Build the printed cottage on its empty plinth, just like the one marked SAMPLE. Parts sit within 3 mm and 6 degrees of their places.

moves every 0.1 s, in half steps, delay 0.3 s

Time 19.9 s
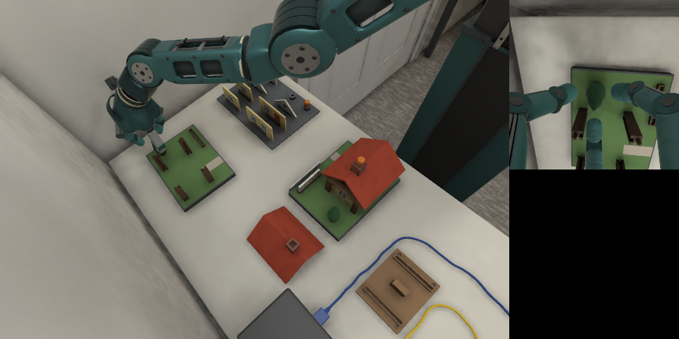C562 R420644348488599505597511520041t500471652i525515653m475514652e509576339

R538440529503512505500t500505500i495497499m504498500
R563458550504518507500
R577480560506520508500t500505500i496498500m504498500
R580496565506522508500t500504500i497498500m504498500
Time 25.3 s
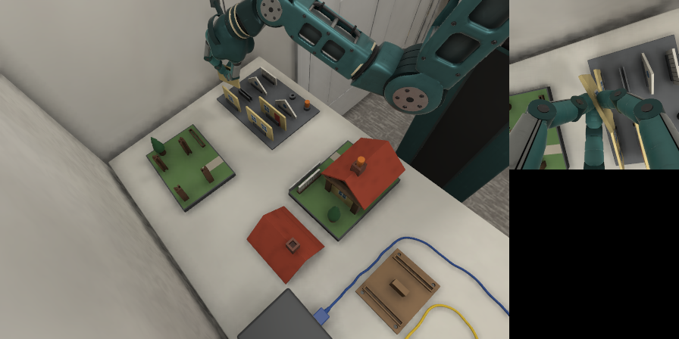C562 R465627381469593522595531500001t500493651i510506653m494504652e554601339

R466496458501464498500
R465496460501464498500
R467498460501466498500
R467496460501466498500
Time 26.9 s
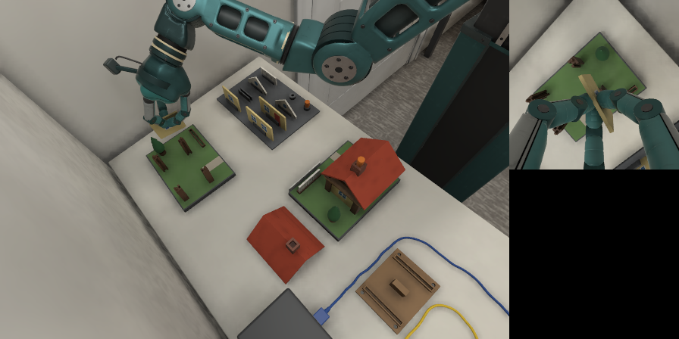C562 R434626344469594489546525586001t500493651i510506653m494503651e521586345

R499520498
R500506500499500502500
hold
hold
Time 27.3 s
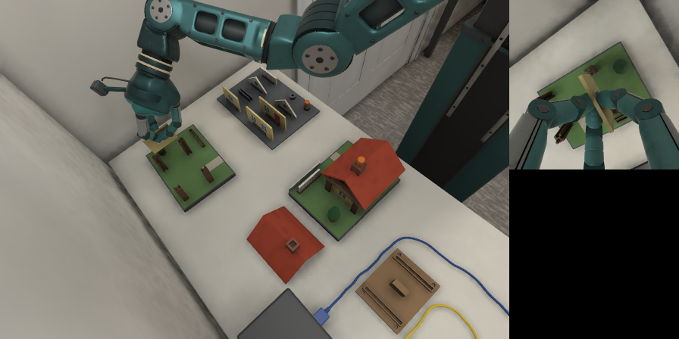C562 R431631340471595487536523590001t500493651i510506653m494503651e517583345

hold
R500502500
R502504501500498500500
R502504501
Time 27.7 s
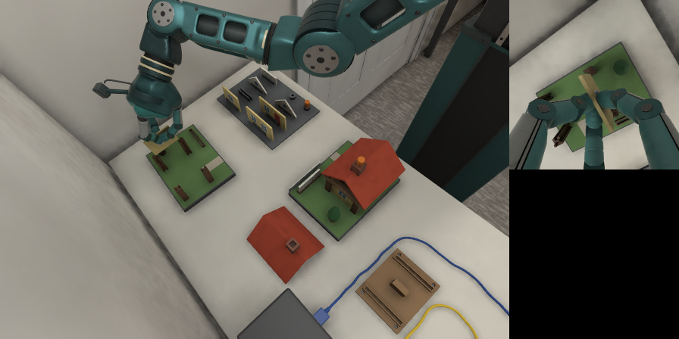C562 R431631340471595486535524590001t500493651i510506653m494503651e518583345

R500504500
R500504500
R500504500
hold
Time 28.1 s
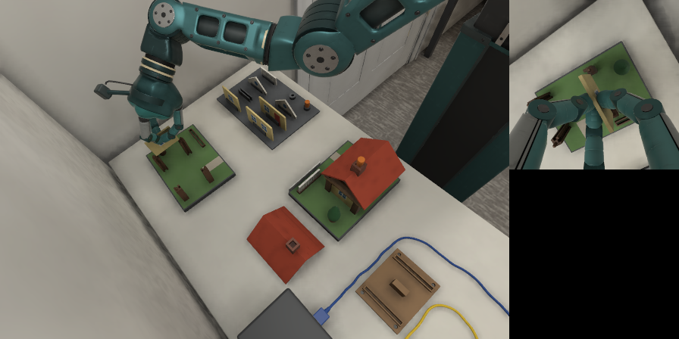C562 R431632340471595486535524591001t500493651i510506653m494503651e518583346

hold
R500500500
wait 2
R500502500
R502504501
R502504501
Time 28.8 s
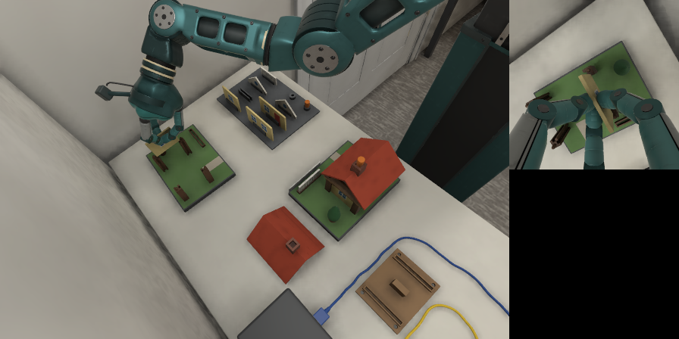C562 R431632340471595486535524591001t500493651i510506653m494503651e518583346

hold
R500502500
R498502501
R496502501
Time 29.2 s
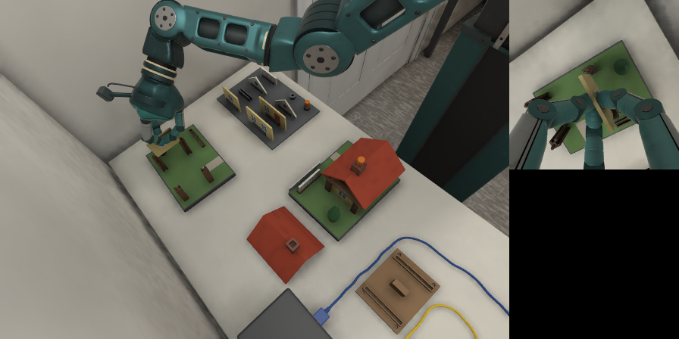C562 R431633341471595486535524591001t500493651i510506653m494503651e518583346

R499502498
R501504496
R501504496
R500504500
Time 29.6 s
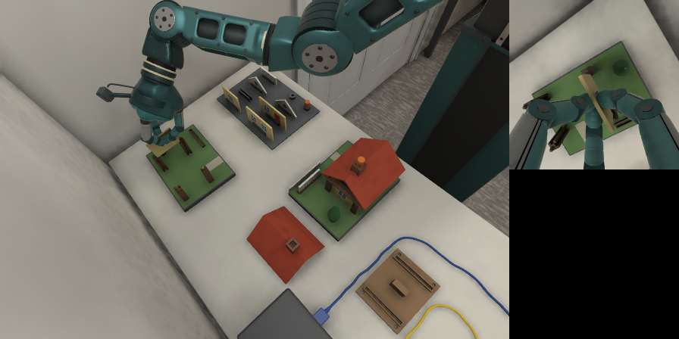C562 R431634341471595486535524591000t500493651i510506653m494503651e517583346

hold
R499504502498500501500
R501506502497500505500
R504506501
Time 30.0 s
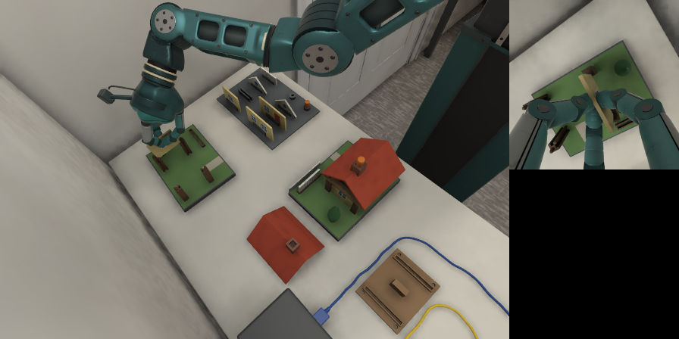C562 R431635340471595486535524591000t500493651i510506653m494503651e517583346

R502502501
hold
hold
R502508501498500501500
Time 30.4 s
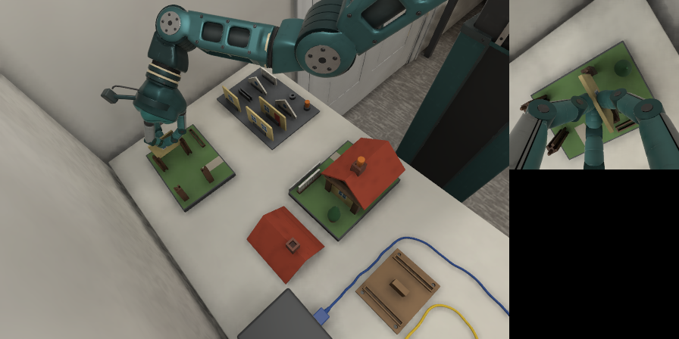C562 R431636341469594485534526590000t500493651i510506653m494503651e519583346

R503516503497500505500
R503528503497500505500
R502534501
R500538500
R501538498
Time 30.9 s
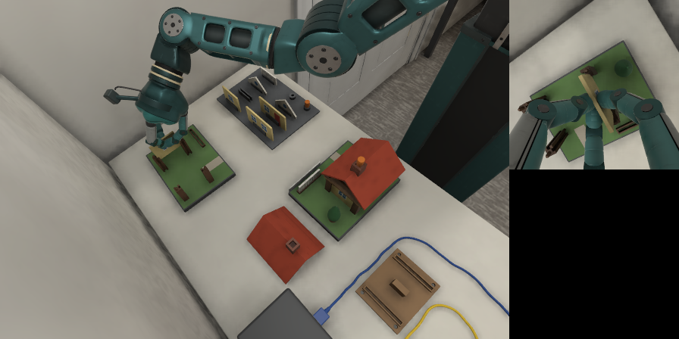C562 R432637341467593484534528590000t500493651i510506653m494503651e519584346

R500530500
R500518500t500514492
R500508500t500507495i485491490m511494492
Rt500495499i498499496m498501498
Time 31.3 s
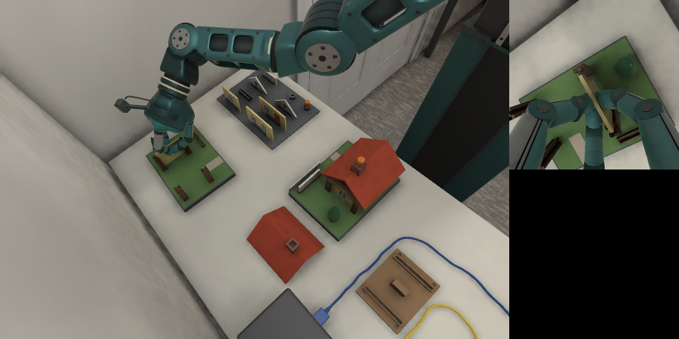C562 R432646341466592483533529590000t500493651i510506653m494503651e518583347

Rt500486501i507504499m489507501
Rt500485502i508505500m487508502
Rt500487502i508505501m486508502
Rt500496501i504503501m494504501
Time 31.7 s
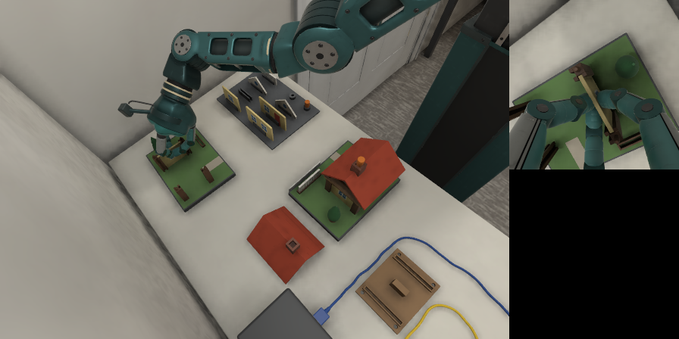C562 R432648341466592483533529590003t500491650i511507652m493504650e518583347

Rm499501500
Ri499500500
Rt500501500
hold
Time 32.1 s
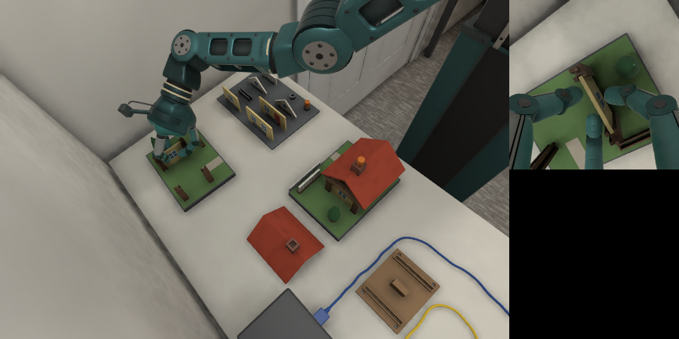C562 R432648341466592483533529590028t500478653i519511652m480511652e518583347

hold
R504470501500502500500
R510442503502504501500
R532444511509508505500
R553458518515514506500
R568472523519520507500
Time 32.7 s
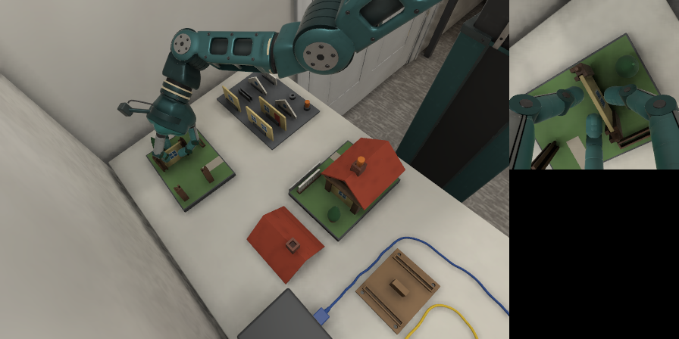C562 R432644341466592483534529589026t500479653i518511652m481511652e521585346

R578486527520524510500
R581498528522524510500
R581504530523524508500
R581504530523524508500
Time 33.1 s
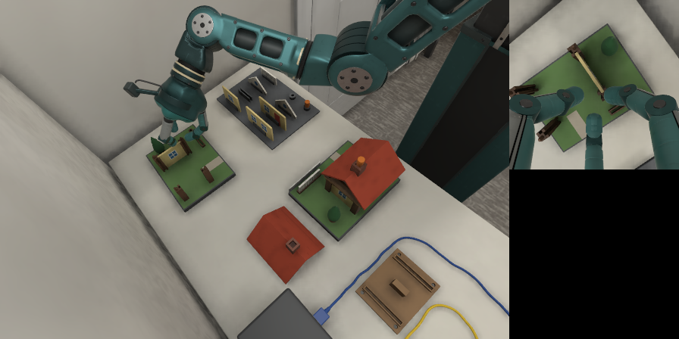C562 R444635346460592498543521588026t500479653i518511652m481511652e540597340

R581504530524526511500
R581504530524524511500
R581506528523524508500
R577510529523524508500
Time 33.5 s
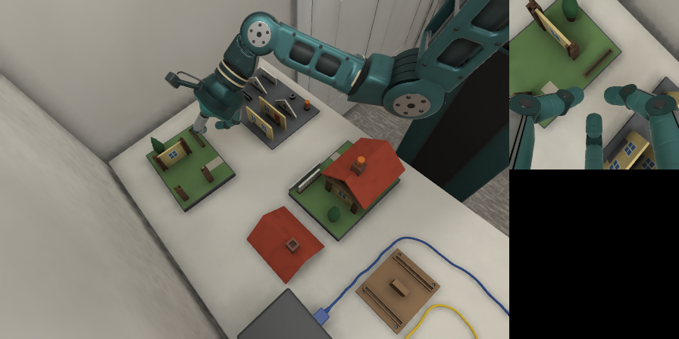C562 R462635353455587521558510581026t500479653i518511652m481511652e561603333

R572516526520522510500
R553520518517516507500
R528526512510510503500
R511522505504504501500
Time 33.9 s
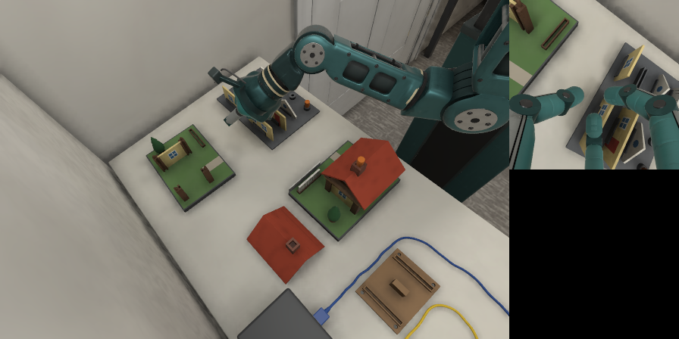C562 R477636359455579541570503572026t500479653i518511652m481511652e577603328

hold
hold
hold
R500502500
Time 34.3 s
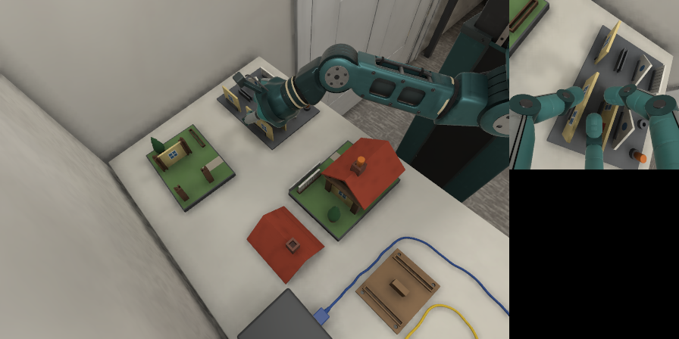C562 R485641362456574551575500566026t500479653i518511652m481511652e587601325

R500516500
R498532499
R498538499
R500536500
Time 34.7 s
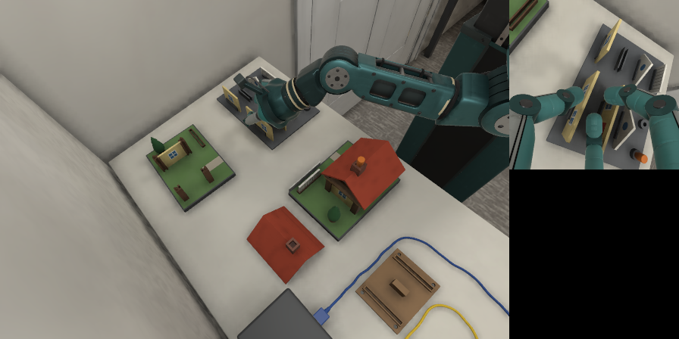C562 R485642362456574551575500566026t500479653i518511652m481511652e587601325

R500528500
R502520501
hold
hold
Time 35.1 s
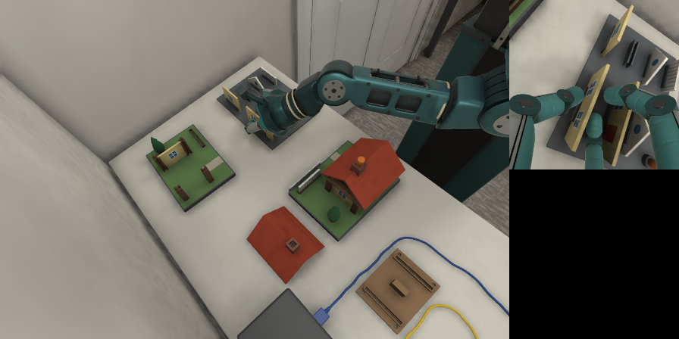C562 R485650362456574551575500566026t500479653i518511652m481511652e586602325

hold
Rt500506500i496498500m504498500
hold
Rt500506500i496498500m504498500
Rt500506500i496498500m504497500
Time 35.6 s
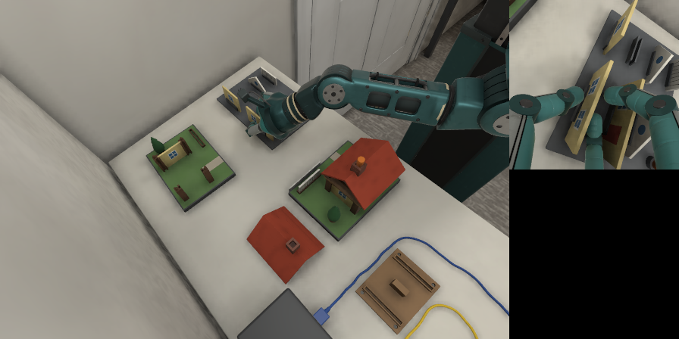C562 R485651363456574551575500566025t500480653i518510652m482511652e586602325

Rt500505500i496498500m504498500
Rt500506500i496498500m504497500
Rt500501500i496497500m505497500
Rt500500499i495497500
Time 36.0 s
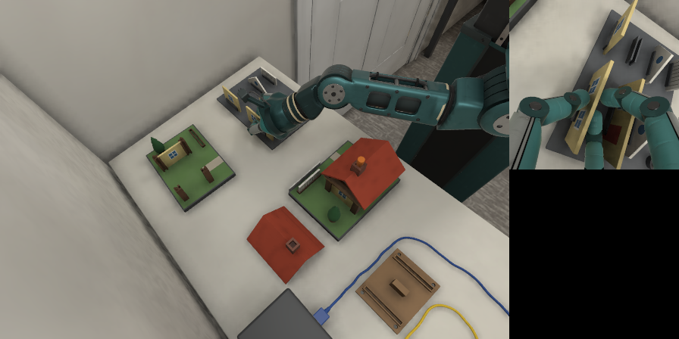C562 R485651362456574551575500566012t500487653i513508652m487508653e586602325

R500494500m501500500
R500482500i494497499
R500476500t500502499i498499499m502499499
R500476500t500508496i492495495m510495495
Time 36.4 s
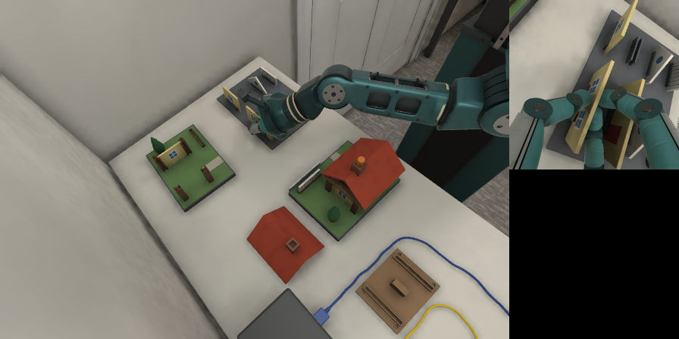C562 R485651362456574551575500566007t500487653i510506653m490506653e586602325

R499482502t500514493i485491490m517490490
Rt500518490i480488485m520488486
Ri482489487m517490488
hold
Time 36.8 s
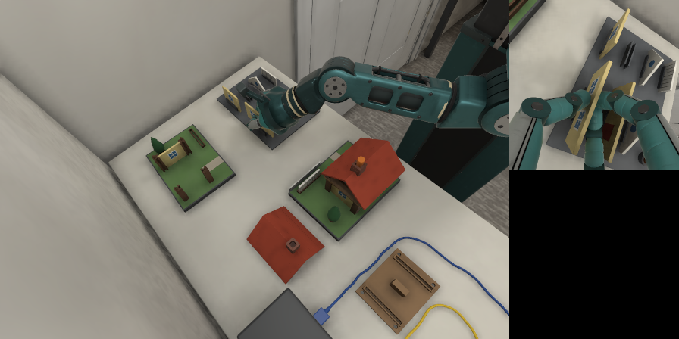C562 R485646362456574550575500566002t500487652i507504652m493504652e587601325

Ri483489488
R495486495i483489488m516490489
R486460490
R468448479i484489488m516490489
R446454463498502499500i484489488m515490489
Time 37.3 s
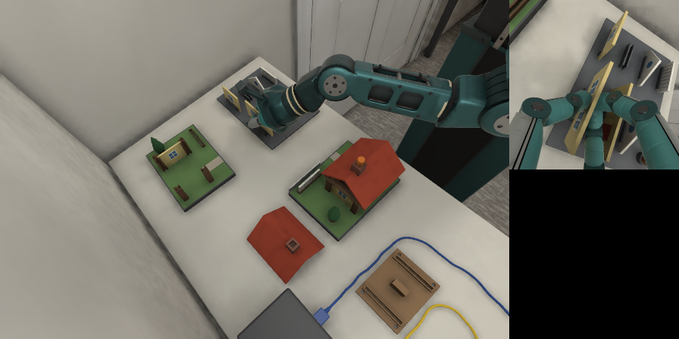C562 R485646363456574551575500566001t500488652i506504651m494504651e586602325

R430464452i484489488m515490489
R423476448498500501500i484489488m515490489
R421484446498500501500i484488488m515489489
R422486444i484488488m515489489
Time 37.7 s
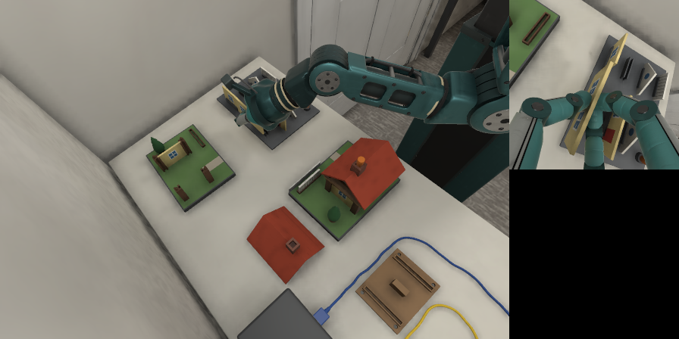C562 R476636356456575550576500565001t500488652i506503651m494504651e577603329

R422486444498500501500i485488488m515489489
R421486446496500501500i485488488m515489489
R421488446i485488488m515489489
R421488446498500501500i485488488m515489489
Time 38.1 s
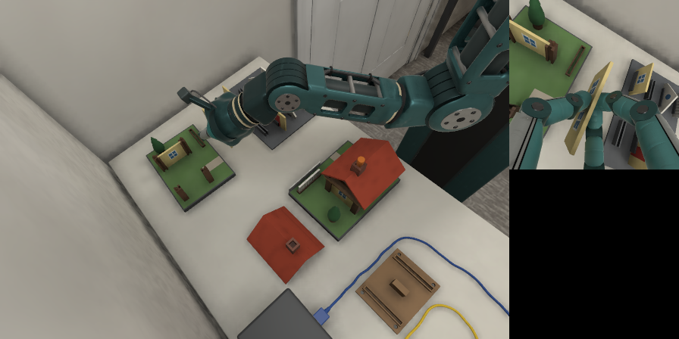C562 R459632344456575550576501565001t500488652i506503651m494504651e560602329

R425494447498500501500i485487488m514489489
R431502450i485487488m514489489
R450512464498500501500i486487488m514488489
R476522483i486487489m514488490
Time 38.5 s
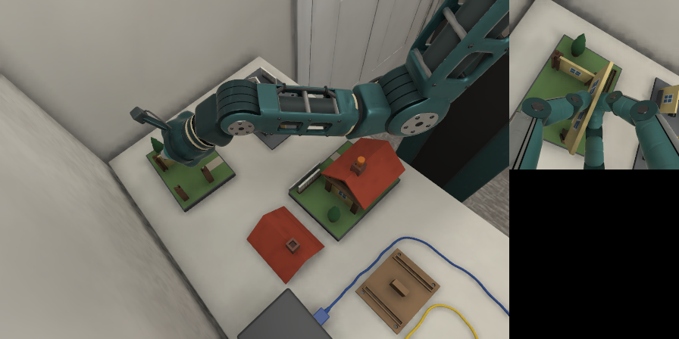C562 R441629332456576549577503564001t500488652i506503651m494504651e542598325

R495522495i486487489m514488490
R500510500i486487489m514488490
Ri486486488m514488489
Rt500518490i486486488m514488489
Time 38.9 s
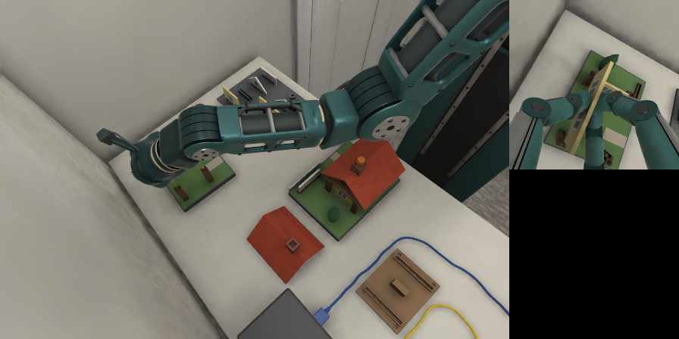C562 R432633326457576548577503564001t500488652i506503651m494504651e536595323

Ri486486488m514488489
Ri487486488m514488489
Ri487486489m513488490
R502502501i487486489m513488489
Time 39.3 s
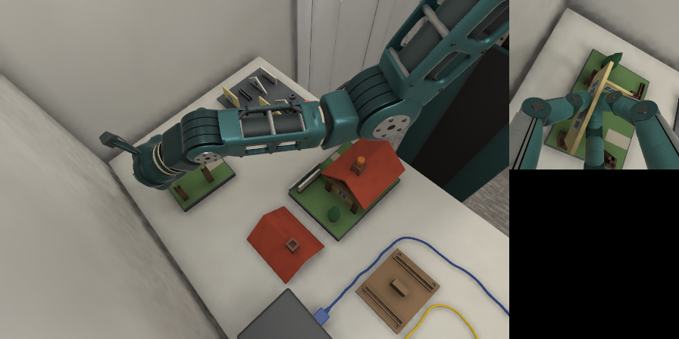C562 R432634326456576548577504564001t500488652i506503651m494504651e536595323

R502504499498500499500i487486489m513488489
R502504499i487486489m513488489
R500504500i487486489m513488490
R500504500i487486489m513488490
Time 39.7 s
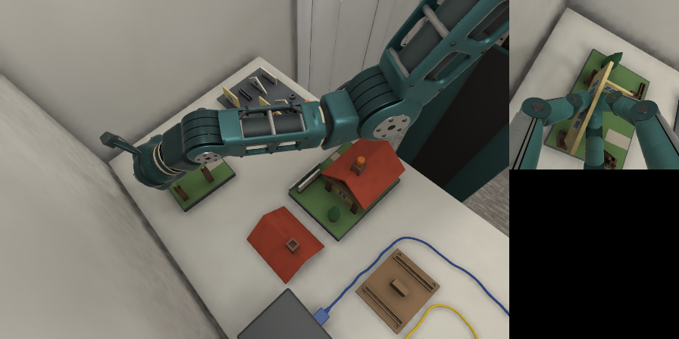C562 R433634326456576548577504564001t500488652i506503651m494504651e536595323

R502502501i487486489m513487490
R501502502i487486489m512487490
R498502501i488486489m512487490
R498502501i488485489m512487490
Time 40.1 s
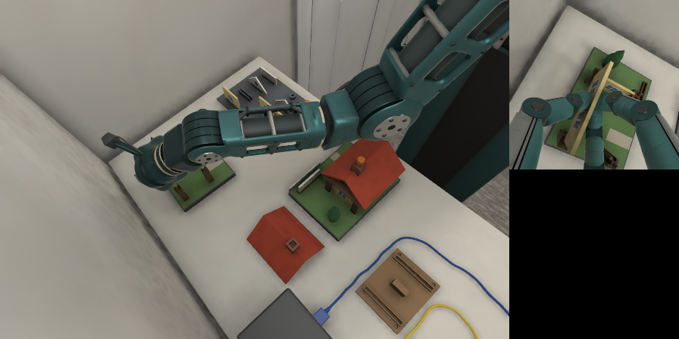C562 R433635326456577547577504564001t500488652i506503651m494504651e536596323

R498504499i488485489m512487490
Ri488485489m512487490
R500502500i488485490m512487491
R502502501i488485490m512487491
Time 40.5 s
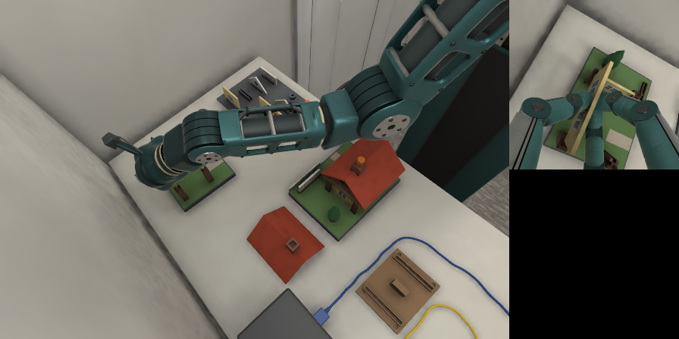C562 R432636326456577547577504564001t500488652i506503651m494504651e536595323

R502506499502500501500i488485490m512487491
R501506498i488485489m512487490
R501504498i488485489m511487490
Ri488485489m511487490
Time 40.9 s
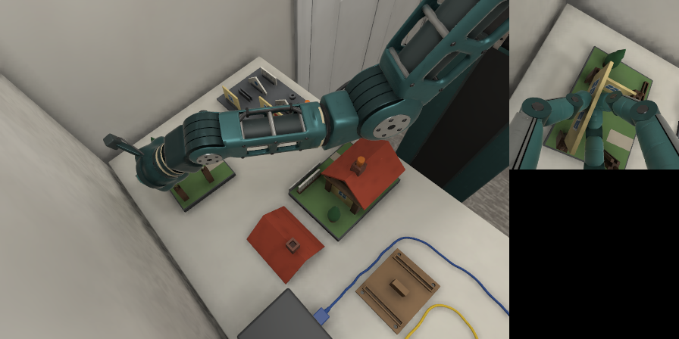C562 R433636326456576548577504564001t500488652i506503652m494504651e536595323

Ri489485490m511487491
Ri489485490m511487491
R500504500501500502500i489485490m511487491
R502512499503500503500i489485490m511487491
R502522499503500503500i489485490m511487491
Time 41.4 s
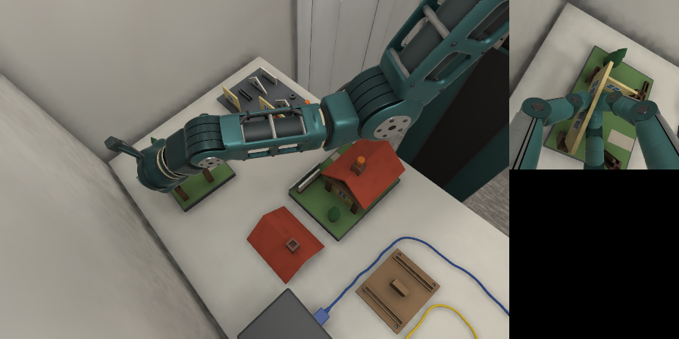C562 R433637326456576548577504564001t500488652i506503651m494504651e536595323

R501530498i489485490m510487491
R501538498i489484490m510487491
R500540500i490484490m510487491
R500534500i490484490m510487491
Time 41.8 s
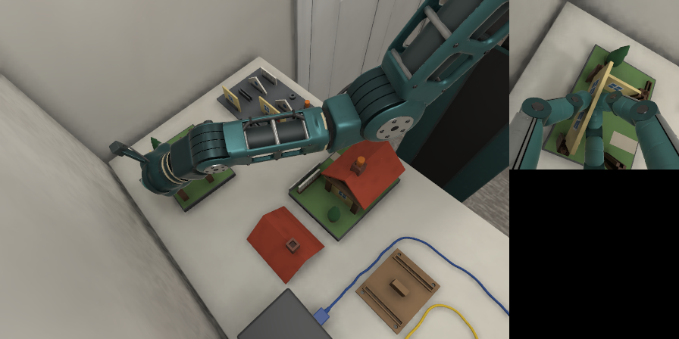C562 R433641326455574550577504564001t500488652i506503651m494504651e537596322

R500524500i490484490m510487491
R500514500t500510495i494493495m505493496
Rt500499500i499500500m501500500
Ri501500500m499500500
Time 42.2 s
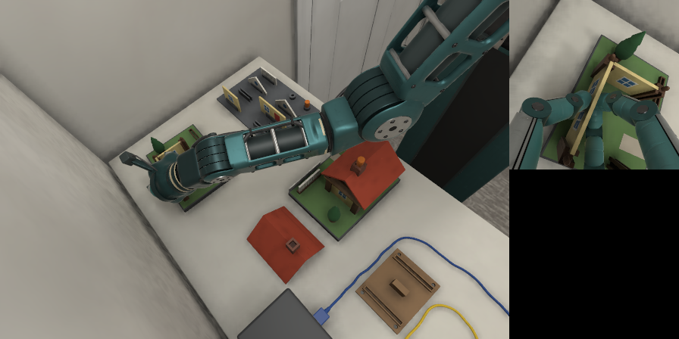C562 R433649326455574550577504564001t500488652i506503651m494504651e536595322

Rt500499500i501501500m499501500
Rt500499500i502501500m498501500
Rt500498500i502501500m497502500
Rt500491499i511506500m490506500
Ri513507500m488507500
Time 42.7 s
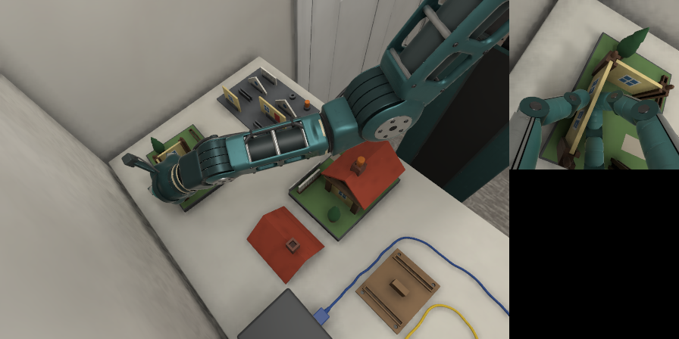C562 R433649326455574550577504564005t500486653i508504652m492504651e536595322

Rt500495500i509505501m491505501
Rm496502501
Rt500501501
Rt500501500
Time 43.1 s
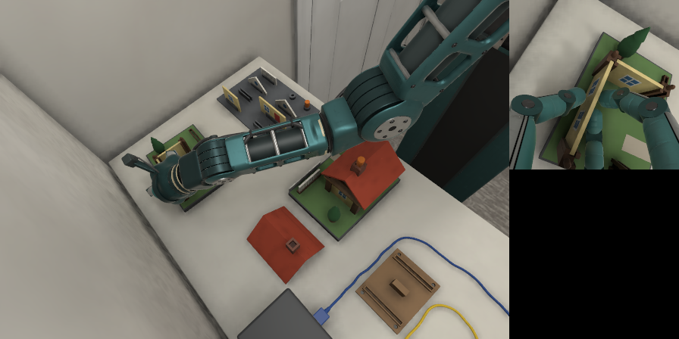C562 R433649326455574549577504564024t500478652i517510652m483510651e536595322

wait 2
R502466501
R506436510502500501500
R521436539504500501500
R538454568506500502500
